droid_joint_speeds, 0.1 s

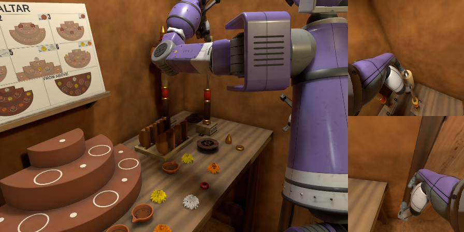R joints 63 50 -80 125 4 -94 140, 435 -183 69, 34 22 -91, 54 -84 0, 30, tips 16 16 107, 16 78 108, 6 43 74, -10 40 66. L joints 101 36 -37 91 61 -92 47, 610 157 443, 4 -37 -93, -100 -4 -3, 14, tips 16 -27 124, 16 -68 125, 6 -45 63, -11 -43 56. Torso joints 440. Base. Camera -549 451 562, 92 -11 -37, -12 -99 -2

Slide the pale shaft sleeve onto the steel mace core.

[-0.03, -0.02, -0.02, -0.05, -0.02, 0.03, 0.01, 0.68, 0.000, 0.000, 0.000, 0.000, 0.000, 0.000, 0.000, 0.000, 0.000, 0.000, 0.000, 0.000, -0.54, 0.23, -0.17, 0.25, -0.11, 0.53, 0.06, 1.00, 0.000, 0.000, 0.000, 0.000, 0.000, 0.000, 0.000, 0.000, 0.000, 0.000, 0.000, 0.000, 0.012, 0.000, 0.000, 0.00]
